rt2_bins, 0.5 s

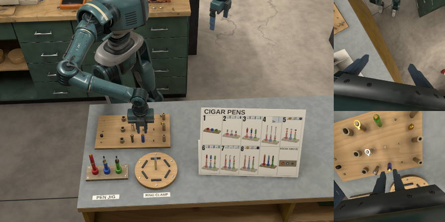R 433 -395 92, 0 0 -100, 80 60 -1, 20. L 479 149 375, 0 0 -100, 0 100 0, 110. Base. Camera 1190 -1234 1441, -40 54 -74, 81 58 -1

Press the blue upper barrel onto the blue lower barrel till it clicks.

0 128 129 124 128 128 128 208 128 128 128 128 128 128 0 128 128 128
